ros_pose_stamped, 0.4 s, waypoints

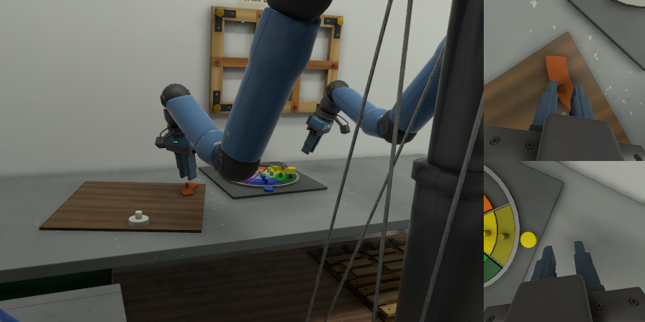R 696 -182 80, 31 23 -92, 60 -80 0, 28. L 562 279 58, 11 -18 -98, -86 -51 0, 21. Base. Camera -574 552 409, 90 -35 -26, -35 -94 4
right_pose: {position: {x: 0.6960, y: -0.1818, z: 0.0802}, orientation: {x: -0.930, y: -0.311, z: -0.186, w: 0.063}}
right_gripper: {position: 0.0281}
left_pose: {position: {x: 0.5618, y: 0.2785, z: 0.0580}, orientation: {x: 0.864, y: -0.492, z: 0.093, w: 0.053}}
left_gripper: {position: 0.0211}
base: {forward: 0.0000, left: 0.0000, turn_left: 0.000}

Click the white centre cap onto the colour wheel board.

right_pose: {position: {x: 0.6662, y: -0.0779, z: 0.0799}, orientation: {x: -0.905, y: -0.377, z: -0.181, w: 0.079}}
left_pose: {position: {x: 0.5365, y: 0.2999, z: 0.0773}, orientation: {x: 0.919, y: -0.379, z: 0.097, w: 0.041}}
left_gripper: {position: 0.0281}
